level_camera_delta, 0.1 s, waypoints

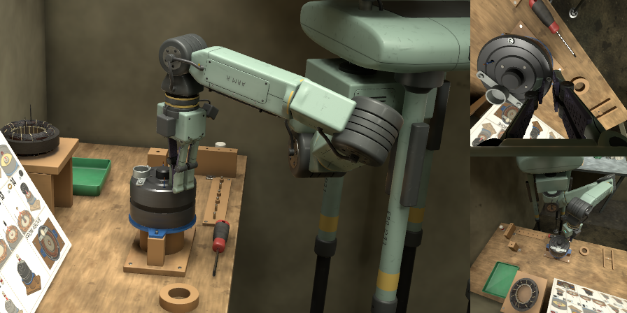R -72 587 1381, 0 100 0, 69 0 -72, 14. Base. Camera 768, 2 36 93, 100 -6 0

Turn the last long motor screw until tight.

R500501499500500500486 B500500500
